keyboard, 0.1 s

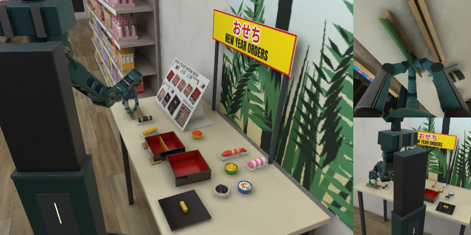R -279 775 1449, 0 100 0, 78 0 -63, 1, tips 0 -7 152, 10 6 153, -6 4 151. Base. Camera 810, -1 49 87, 100 2 0

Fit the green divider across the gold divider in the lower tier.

> r6 z5
